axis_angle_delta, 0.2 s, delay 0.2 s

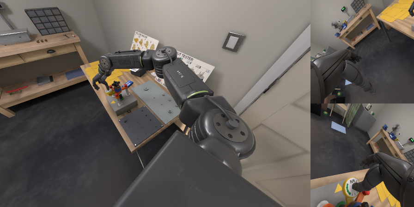R 680 -209 173, 0 0 -100, 83 56 0, 54, tips 13 6 104, 20 72 106, 5 73 106, -8 34 55, -18 33 50. L 501 202 342, 0 0 -100, -100 0 0, 81, tips 13 10 103, 18 -89 104, 3 -90 105, -11 -90 102, -24 -88 86. Base. Head -48 49. Camera 106 -58 595, 44 -49 -75, -74 -67 0

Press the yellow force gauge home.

right position: -0.1 0.1 -2.3; gripper: 5.3; thumb: 0.0 0.1 0.0; index: 0.0 0.0 0.0; middle: 0.0 0.0 0.0; ring: 0.0 0.0 0.0; little: 0.0 0.0 0.0
left position: 0.0 0.1 0.0
head: 0.1 0.0
